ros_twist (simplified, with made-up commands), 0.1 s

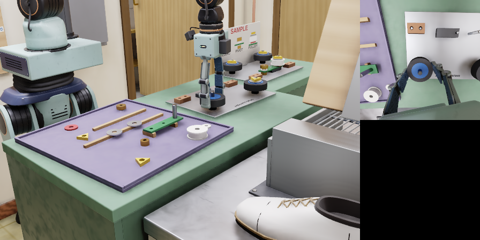R 570 202 45, 1 1 -100, -24 97 0, 71. Base. Camera 1318 -659 417, -67 65 -36, 71 71 -4

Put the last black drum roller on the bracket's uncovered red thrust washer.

twist: {linear: {x: -0.001, y: 0.000, z: -0.008}, angular: {x: 0.00, y: 0.00, z: 0.00}}
gripper: {position: 0.082}
cmd_vel: {linear: {x: 0.000, y: 0.000}, angular: {z: 0.00}}
